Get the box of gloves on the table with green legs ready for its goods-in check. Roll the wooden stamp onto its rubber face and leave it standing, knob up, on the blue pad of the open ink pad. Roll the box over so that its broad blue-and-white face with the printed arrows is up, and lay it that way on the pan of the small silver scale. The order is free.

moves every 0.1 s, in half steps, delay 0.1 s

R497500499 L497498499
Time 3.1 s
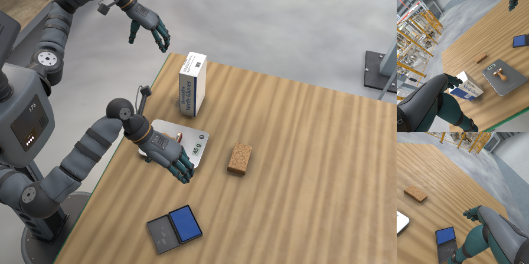C552 R485709386500600500595500470096t515488623i521606624m504606625r487607622l472604602e418683346 L462700499500600500405500530096t515512623i521394624m504394625r487393622l472396602e388686532

R492506513496494498500t500506501i500494501m500494500r500494500l500496502
R481516537492484496500t500511501i500489501m500488500r500488500l500491504 L496500498
R474524558488474493500t500511501i500488501m500488500r500488500 L496500498
R472530570487470492500t500512500i500488500m500488500r500488500l500496502
R470532573484468491500t500502500i500499500m500499500r500494500l500495503
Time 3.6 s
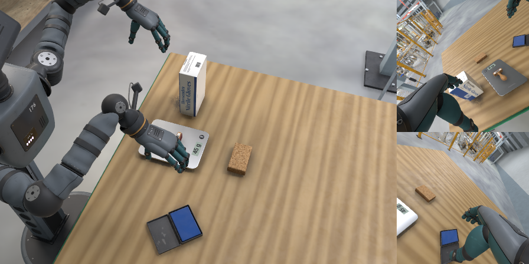C552 R482713396504600493599495484079t515499624i521593626m504594625r488594622l472596606e419684348 L461700499500600500405500530096t515512623i521394624m504394625r487393622l472396602e388686532

R467534576484466491500t500507500i500498500m500499500r500495500l501493503
R468534575484466491500t500503500i500498500m500497500r500498500l501493502
R470536573486468493500t500505500m500495500r500497500
R470536573486468493500t500503500i500496500m500495500
R471536571484466491500t500504500i500499500m500499500r500498500
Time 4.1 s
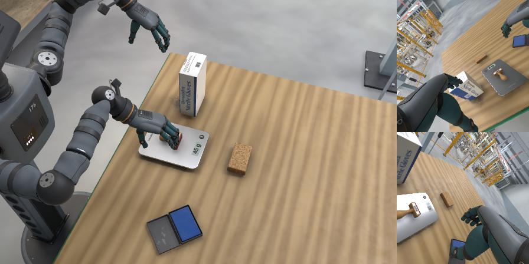C552 R474723417516597481598487517066t515507624i521588626m504588625r488587622l473588609e422687356 L461700499500600500405500530096t515512623i521394624m504394625r487393622l472396602e388686532

R471536568484466491500t500511500i500495500m500498500
R474536566486468490500t500501500i500499500m500499500e511518541
R475534563486468490500t500497500i500499500m500498500e509518542
R476536560486466493500
R479536555486466493500
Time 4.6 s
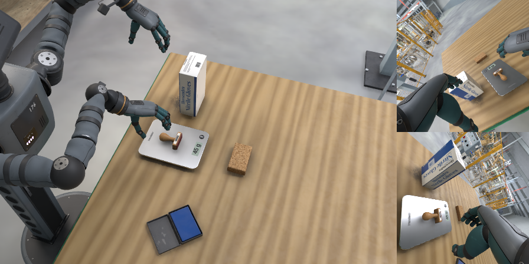C552 R469733436531591474585485550060t515510625i521585626m504586625r488586622l473588609e426690367 L461700499500600500405500530096t515512623i521394624m504394625r487393622l472396602e388686532

R483534550484468491500
R484534545484468491500e504526534
R486536541486466490500e503546519
R488536535487466492500e500550517
R491534530484468491500e499546513
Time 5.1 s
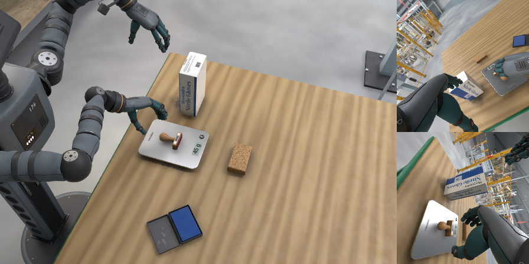C552 R466743449547584473564489576062t515508624i521585626m504585625r488586622l473588609e427696376 L461700499500600500405500530096t515512623i521394624m504394625r487393622l472396602e389687532

R496534522484468491500e498542504
R498534516484466491500e498530497
R503532508487468492500e498522494
R507528503487472492500e497524492
R504520499491480494500e497522492
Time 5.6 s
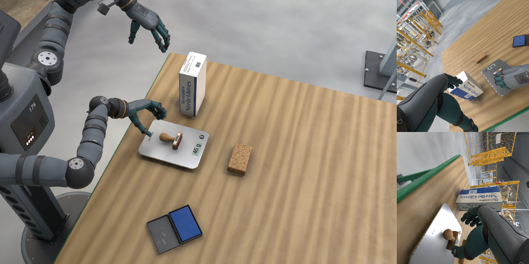C552 R467753455561576478537498593062t515508624i521585626m504585625r488586622l473588609e426706376 L461700499500600500405500530096t515512623i521394624m504394625r487393622l472396602e388686532

R499508498496490498500
R496500498500498500500
hold
R499498498
hold
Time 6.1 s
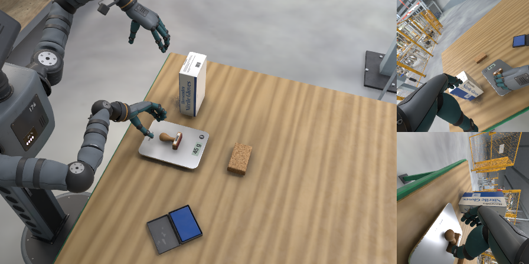C552 R467754455564574480530500595062t515508624i521585626m504585625r488586622l473588609e426708375 L461700499500600500405500530096t515512623i521394624m504394625r487393622l472396602e389686532

R501502497t500503500i500497500m500497500r500497500l500496500 L503500498t500498501i500502501m500503500r500503500l500502501
R508518494i500499500m500499500r500496500 L523504499497500499500t500495501m500501500
R516532492t500508500i500497500m500498500r500494500l500495500e494530499 L549508501496500501500t500498501m500502500
R518538490t500504500i500496500m500495500r500496500l499496500e493536500 L570514501494500502500
R516536492t500504500i500495500r500495500l499494500 L582516500494500502500
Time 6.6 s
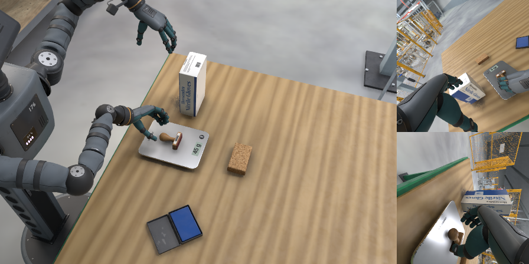C552 R470759454564575480530500595054t515513625i521582626m504583625r488581622l473583609e426711375 L470702499499600498405500530096t515509624i521396625m504396625r488396622l472398603e394688532

R513530494t500504500i500495500m500495500r500496500l500496500 L585516500494500502500
R509520496t500507500i500493500m500493500r500493500l500494500e495520503 L580520501493500500500
R503510498t500511500i500489500m500488500r500489500l500490500e495520503 L573522501493500500500
Rt500511500i500487500m500488500r500488500l500488500 L563520501493500500500
Rt500510500i500494500r500495500l500494500 L548524499491500501500
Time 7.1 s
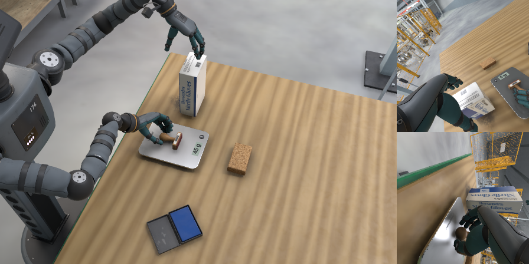C552 R473766453564574480530500595032t515523625i521570626m504570626r488570622l472571609e424717374 L492708499496599490405500530096t515509624i521396625m504396625r487396622l472398603e419699525

Rt500504500i500494500m500494500r500495500l500496500 L534526501492500503500
Rt500504498i500496499m500499499r500495500l500496500 L517516500
Rt501511496i500493498m500497498
Rt501517495i500492497m500497498
Rm500496498
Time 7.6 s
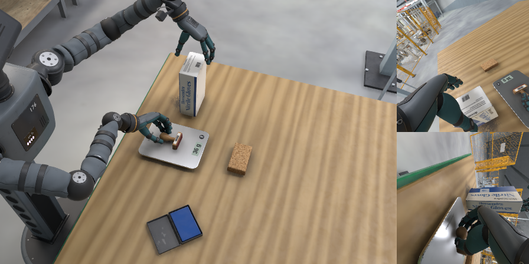C552 R473766453564574480530500595024t515527624i521565626m504566625r488561622l472563609e424717374 L499712499495599485405499530096t515509624i521396625m504396625r487396622l472398603e426702520

Rt501516495i499490497m500494498r500499500l500498500
R499496498 L496498498499500498500
R498486497
R496474498t501516496
R498460494
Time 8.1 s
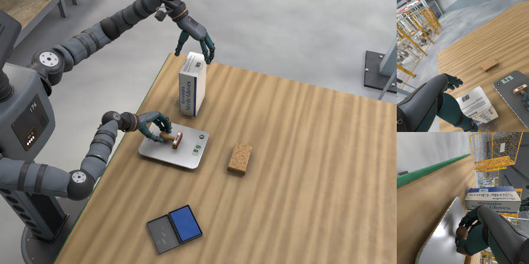C552 R473764453564575480530500595023t515528624i521566625m504566625r488560622l472561609e424717374 L499712499495599485405500530096t515509624i521396625m504396625r487396622l472398603e425702521

R500454490
R500470493
hold
R497498499 L497500499
hold
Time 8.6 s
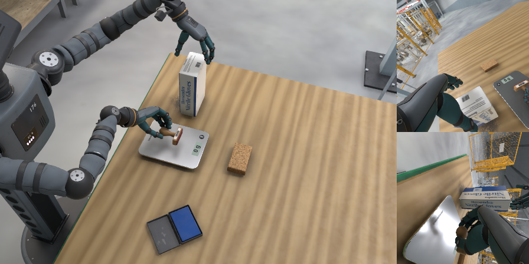C552 R474757451564575480530500595023t515528624i521566625m504566625r488560622l472561609e425712372 L499712499495599485405500530096t515509624i521396625m504396625r487396622l472398603e425702521

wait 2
R496498498 L495496496
R495498496
hold
R497498499 L496498498
R497498499
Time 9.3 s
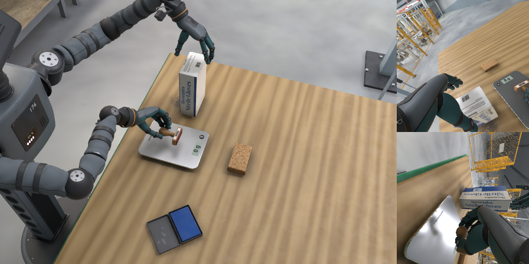C552 R473756451564575480530500595023t515528624i521566625m504566625r488560622l472561609e425712372 L499712498495599485405500530096t515509624i521396625m504396625r487396622l472398603e425702521

hold
R498496494504504499500 L496508498t500498501i500502501m500502500r500502500l500502501
R502492484514514503500 L496526498
R506488474522522504500 L497536499t500495500i500505500m500505500r500505500l500501501
R508486466525524505500 L497538499i500502500
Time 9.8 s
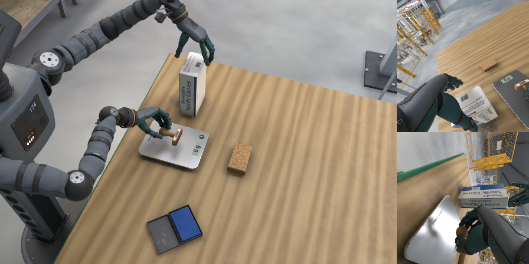C552 R474756450562576481535496594023t515528624i521566625m504566625r488560622l472561609e425713371 L499715498495599485405500530095t515508624i521398626m504398625r488398622l472399604e424703522

R511486459526526506500 L496534498t500496500i500500499m500505500r500505500l500504502
R513486452528526505500e492504464 L496528498m500504500l500503501
R515486447527526504500e490502456 L496520501t500493500i500502498m500508500r500508500l501506503
R516486441525526505500 Lt500493499m500512500r500512500l501506503
R516486438526526506500 Lt500493499i500492498m500512500r500512500l500511503
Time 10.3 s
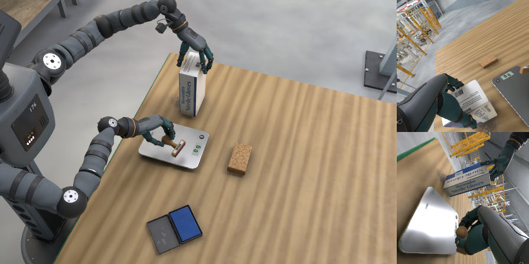C552 R477752438554583487557475578023t515528624i521566625m504566625r488560622l472561609e422716359 L499724498495599485405500530081t515501626i521404627m504405625r488405622l472403606e419703524

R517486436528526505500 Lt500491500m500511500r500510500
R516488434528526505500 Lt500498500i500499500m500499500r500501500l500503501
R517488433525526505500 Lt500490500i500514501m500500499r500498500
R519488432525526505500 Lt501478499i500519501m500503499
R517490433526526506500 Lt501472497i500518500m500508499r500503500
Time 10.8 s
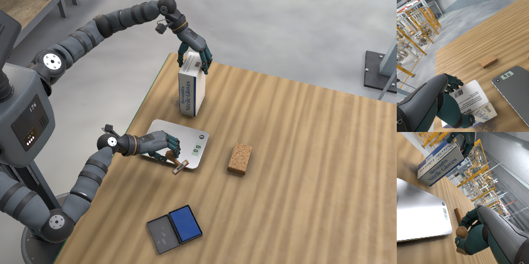C552 R482749421547588497576461553023t515528624i521566625m504566625r488560622l472561609e415720346 L499724498495599485405500530069t515493625i521404626m504414625r487414622l472412609e419703525

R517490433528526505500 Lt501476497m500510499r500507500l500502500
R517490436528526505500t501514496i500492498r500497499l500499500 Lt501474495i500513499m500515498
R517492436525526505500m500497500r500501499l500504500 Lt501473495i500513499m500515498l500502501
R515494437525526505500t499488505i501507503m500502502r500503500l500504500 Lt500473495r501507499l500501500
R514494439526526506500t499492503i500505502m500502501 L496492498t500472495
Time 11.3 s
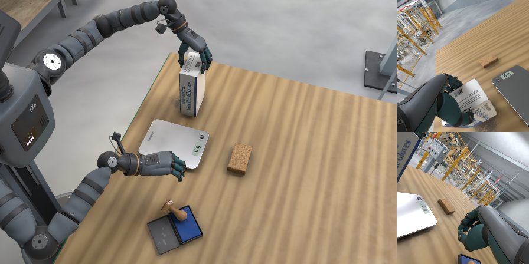C552 R487747403543590509587456521000t516543620i521555623m504560623r488559621l472562609e408723337 L499724499495599485405500530059t516489625i521414626m504415625r487415622l472413610e419703525

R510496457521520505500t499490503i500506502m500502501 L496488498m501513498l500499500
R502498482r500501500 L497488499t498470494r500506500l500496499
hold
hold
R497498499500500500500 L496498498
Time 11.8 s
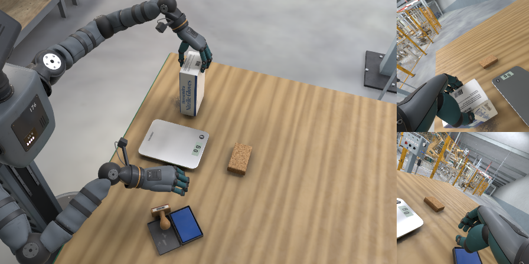C552 R489746394542589516590457502016t515532624i521562626m504562625r488563622l472565609e404724333 L499723499495599485405500530059t517490625i521415626m504416625r487416622l472411609e420703524

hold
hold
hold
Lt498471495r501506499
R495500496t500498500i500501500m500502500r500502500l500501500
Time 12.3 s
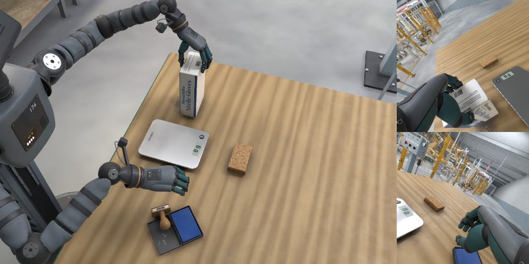C552 R489746394542589516590457502016t515531624i521563626m504562625r488563621l472565609e404724333 L499723498495599485405500530059t517490625i521415626m504416625r487416622l472411609e419703524

R487502480507500500500t500493500i500507500m500507500r500507500l500507500 L490492490503492508500t497473495i500510499m501512498
R476504458513502501500t500487500i500512500m500513500r500510500l500512500 L484484480504482517500
R466506436519502504500t500486500i500514500m500513500r500510500l500512500 L483480471505478521500t498474495i500509499m501511498
R459508426524502503500m500509500r500510500l500509500 L484478470504476524500t499474496i500508500r500505500
R459512422527502504500 L488480472505474525500t499475496i500507500
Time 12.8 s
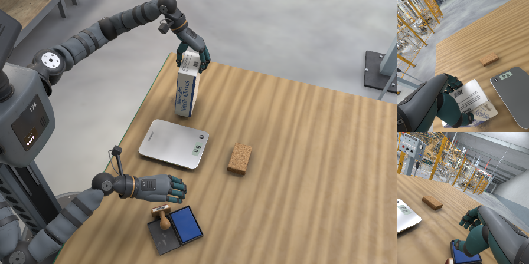C552 R484747384541588525591459496043t515518624i521576626m504576625r488574622l472578609e391724323 L496720494484598486402487517060t515490624i521416626m504416625r488416621l472411609e427704520

R459516422529502504500 L490484475502474525500
R464524430532502505500 L492488474501474526500t499476496m500511498
R472530441532504505500 L492490474499474527500e536480468
R485536460531504506500 L494492477498474526500t499475496i500508500e528474474
R496540483529502504500 L497494481498474526500e525474476
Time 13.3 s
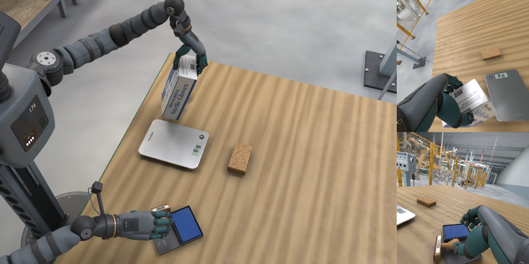C552 R475752367539579547592464484048t515515624i521578626m504578625r488579622l472581609e375722315 L494717488466592482407465494060t515490624i521415626m504416625r488416622l472411609e435702512

R502528496518502502500e503510505 L497498481496474527500e522476475
Re507504503 L495500482494474526500t499474496i500509500m501512498e519478478
L496504483492474524500e515476480
R496498501500500500500 L495506486492474524500e512476482
L495508486490474524500t500473496e512482482
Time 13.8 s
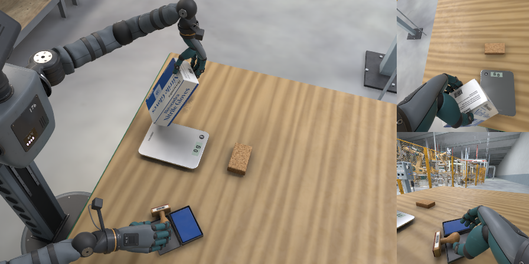C552 R475758365538573557592469478048t515515624i521578626m504578625r488579622l472581609e373723316 L493717482451581467422443474060t515490624i521415626m504415625r488415622l472411609e440695507

L494512487489474522500e512490485
L495514489487474523500e509496484
L493516490487474523500e510502486
L492520491486474522500t500472495i500511499m500513498e506510491
L491524494483474521500e502512496
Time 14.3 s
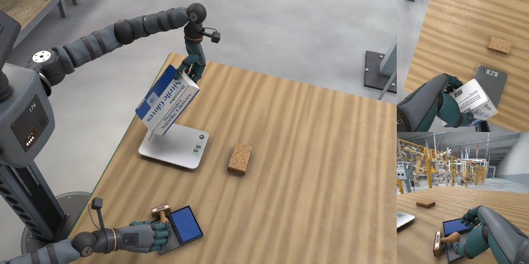C552 R475758366538573557592469478048t515515624i521578626m504578625r488579622l472581609e373722316 L492721478446565446445424464060t515489625i521415626m504415625r488415622l472411609e441693505

L491528497483472521500
L489530495482472520500
L485534496481474518500t500474496i500510500
L485536496481474518500
L486538497478474517500
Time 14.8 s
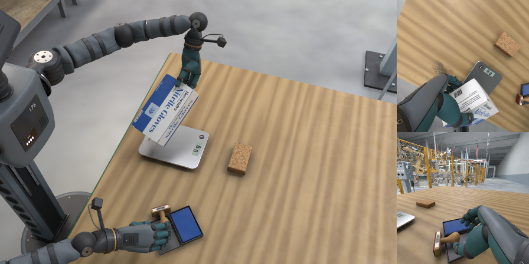C552 R475758366538573557592469478048t515515624i521578626m504578625r488579622l472581609e373722316 L490729476453544424470411466060t515489625i521415626m504415625r488415622l472411609e439699508

L484542498477474516500
L483544500477474513500
L483548500477474513500
L483552500476474511500
L484556498476476511500
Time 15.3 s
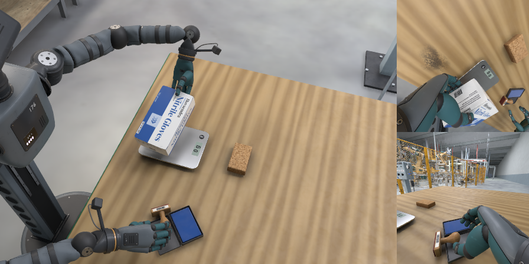C552 R475758366538573557592469478048t515515624i521578626m504578625r488579622l472581609e373722316 L488741476470521407491402480060t515489625i521414626m504415625r487415622l472411609e431707515

L492554498483482507500
L499548496491490504500
L502538496
L502528496
L499516498
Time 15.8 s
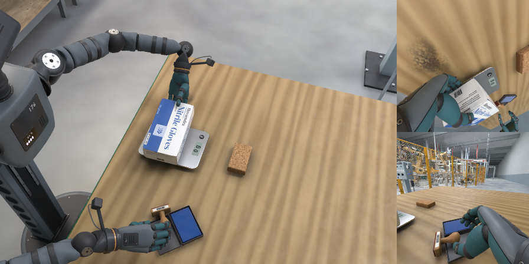C552 R475758366538573557592469478048t515515624i521578626m504578625r488579622l472581609e374722316 L487755475483508402498400492060t515489625i521414626m504415625r487415622l472411609e428713517

hold
hold
hold
R504516507t500501500i500499500r500497500l500498500 L498498497508500497500t500484498i499506500m500508499r500504500
R513532515t500506500i500497500m500499500 L497498492515500497500t500497500i500501500m500501500r500501500
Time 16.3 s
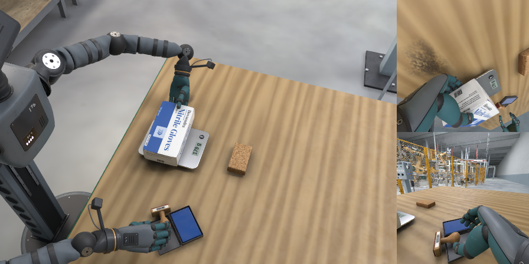C552 R475758366538573557592469478048t515515624i521578626m504578625r488579622l472581609e374722316 L488757475483508402498400492060t515489625i521415626m504415625r488415622l472411609e429714516

R514536517t500502500m500498500r500498500 L496500491518500498500t501501500i500499500m500499500r500499500l500499500
R513534515t500504500r500498500l500497500 L496500491521500498500t501501500i500498500m500499500r500499500l500498499
R511530512t500508499i500495499m500497500r500498500 L496498491521500498500t500501500i500498500m500498500r500498500l500498499
R507524510t500504500i500495500m500496500r500495500l500495500 L496498491519500497500t500501500i500497500m500498500r500498500l500498499
R503514505t500507500i500491500m500491500r500491500l500491500 L496498491519500497500t500507500i500493500m500493500r500493500l500497499
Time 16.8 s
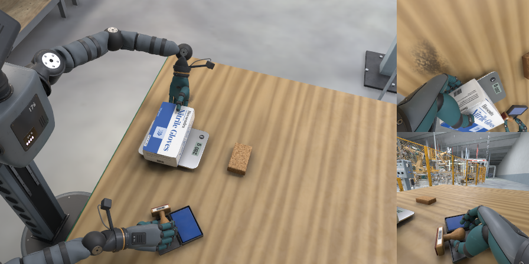C552 R479767370538573557592469478039t515521624i521575625m504576625r488575622l472577609e378730320 L488758473483524404495403476066t515493624i521413626m504413626r487413622l473410609e427711518

Rt500508500i500490500m500488500r500489500l500489500 L494498492519500499500t500512500i500491500m500489500r500487499l500490496
Rt499502500i500498500m500499500r500495500l500496500 L496498491518500498500t500509500i500491500r500490499l500490496
Rt500507498i500497498m500502499l500499500 L497498492518500498500i500495500l499490495
R496502501t501514496i500495498m500501499 L499498506i500499500m500500499r500501500l499497498
Rt501515496i500492498m500498499 L502498521m500501500l499500500
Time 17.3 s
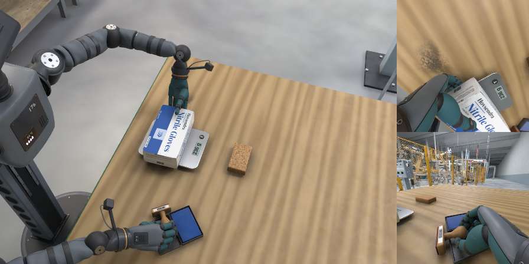C552 R480768371538573557592469478027t515526624i521568625m504569625r488567622l472568609e379731321 L487759472484541410493409460089t515504624i521399625m504401626r487400621l473400605e426709519

Rt502514496i499490498m500496499r500497500l500499500 L504494538504500499500i500501500r500503501l500503502
R497500499i499489498m500495499r500496500l500498500 L505488550509500499500i500502500m500502500
R497490499i499488497 L506476559515500497500i500503500
R497478499 L507460560521500495500
R503460501t501511497i500490497m501497499 L504446553522500497500
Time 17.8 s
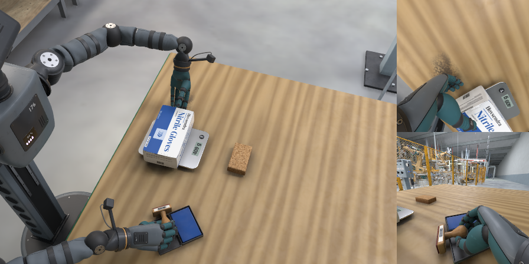C552 R480767371538573557592469478024t516529624i521568625m503568625r488564622l472566609e379730321 L490756485485550415491413451087t515504624i521402626m504403625r487403622l473402605e426706519

R506452501t501509498i500492498m501498499 L504444541519500497500
R502468499 L502466521512500497500
R499488498m500498500 L498488504
R497498499
L497500499500500500500
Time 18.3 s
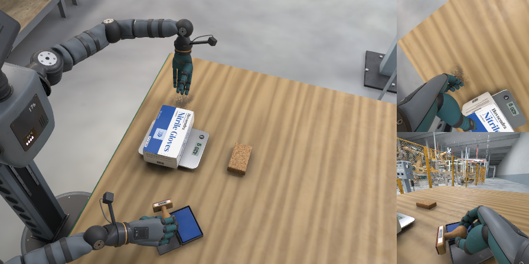C552 R481760371538573557592469478025t515528624i521568625m504568625r488564622l472566609e380727319 L491747493486560421489420441086t515504624i521403626m504403625r487403622l473402605e427703519

hold
R497498499499498498500
R500494500493492490500
R502488499488486482500 L498498497
R503482501484482477500
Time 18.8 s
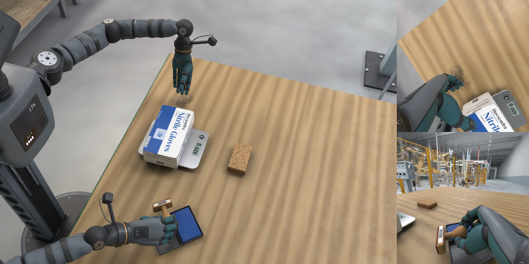C552 R481759371539573556592466481025t515528624i521568625m504568625r488564622l472566609e380726319 L491747493486560421489420441086t515504624i521403626m504403625r487403622l473402605e427703519

R504480502483480475500t502511497m500498499
R507480503483480475500
R508480502483480475500t502513497i499492498
R508482502482480474500t502511497
R509482503482480474500t502513497
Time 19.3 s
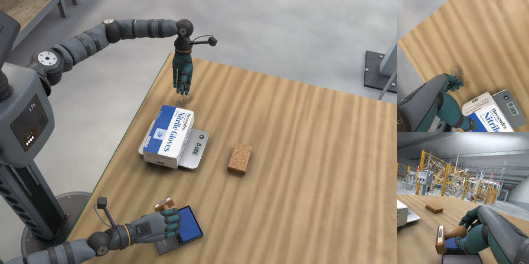C552 R484754371545572552583444505025t516528624i521568625m504568625r488564622l472566609e384718317 L491747493486560421489420441086t515504624i521403626m504403625r487403622l473402605e427703519

R509482503483480475500t502514496i500491498m500497499
R509484503483480475500t502515496i500490498
R509486503482480474500t502516496i500489497m500496499r500499500l500499500
R509486503482480474500e532480512
R509486503481480476500 Le502494499
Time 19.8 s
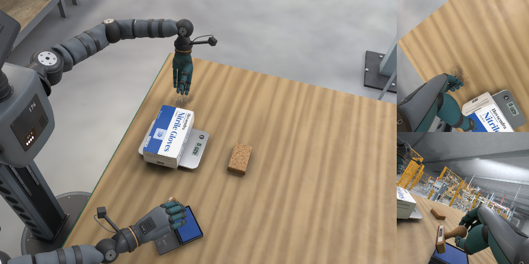C552 R488750372553569549563429531024t516529624i521568626m504568625r488563622l472566609e390712318 L491747493486560421489420441086t515504624i521403626m504403625r487403622l473402605e427703519

R510488500481480476500t501513497i499490498
R507492500482480474500t502515495e528490517
R506494501482480474500t502516495i499489497e532488519
R506496501483480475500
R506498501483480475500m501496499
